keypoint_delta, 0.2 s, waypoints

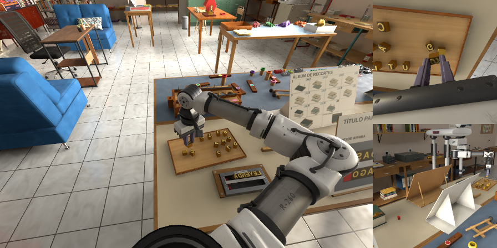R 11 507 431, 0 100 1, -83 0 -56, 20. Base. Head -8 43. Camera 602, 0 69 73, 100 0 0

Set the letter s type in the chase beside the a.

R542498468478500493519500506 B500500500
